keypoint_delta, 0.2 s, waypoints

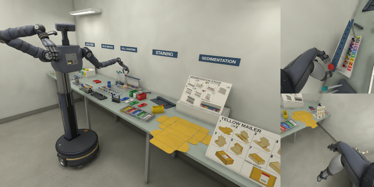R -653 177 1200, 0 100 0, 82 0 -57, 96, tips 15 -12 123, 21 106 124, 4 106 125, -13 107 122, -28 104 102. L -208 557 2304, 0 100 0, -99 0 -15, 32, tips 15 -23 124, 24 -71 125, 6 -70 125, -10 -40 66, -22 -39 59. Base. Camera 777, 1 36 93, 100 -2 0

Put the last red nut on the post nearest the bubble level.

R500500500t500500500 L491480491496500494504500501t500500500i500500500m500500500r500500500l500500500 B500500500
